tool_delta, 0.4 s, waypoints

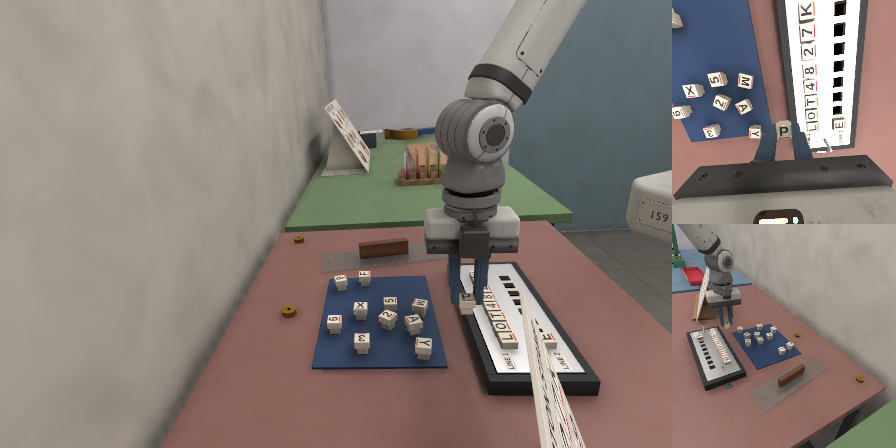R 154 306 471, -1 100 0, 99 1 -14, 20. Base. Camera 397, -3 37 93, 100 9 0

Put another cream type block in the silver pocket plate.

R512545500499500416480 B500500500
